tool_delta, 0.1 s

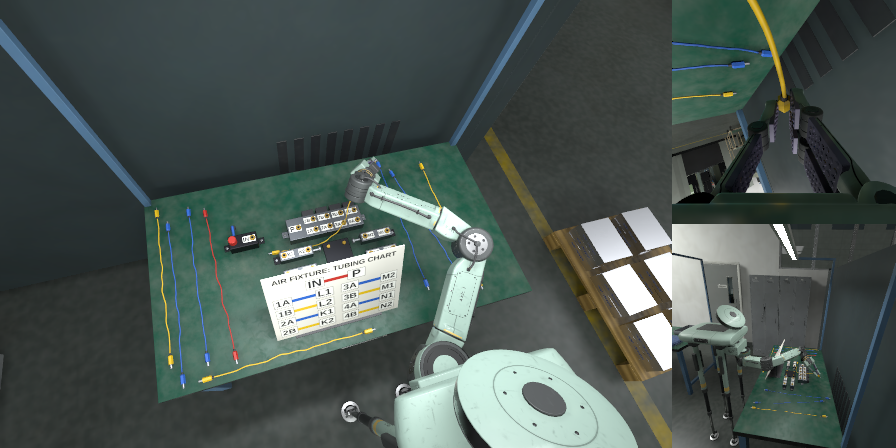R 208 1017 720, 30 58 76, -71 -39 58, 12. Base. Camera 1189, 7 90 43, 100 -8 0

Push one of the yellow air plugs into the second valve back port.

R492516452484500490488 B500500500
